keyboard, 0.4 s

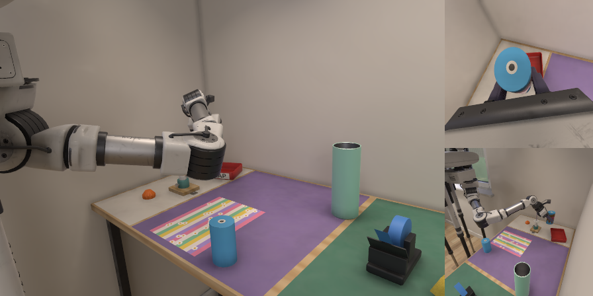R -61 249 1131, 16 69 71, 98 0 -22, 45. Base. Camera 1232, -2 25 97, 100 7 0

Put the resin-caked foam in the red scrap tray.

> d14 f57 w26 q3 x3
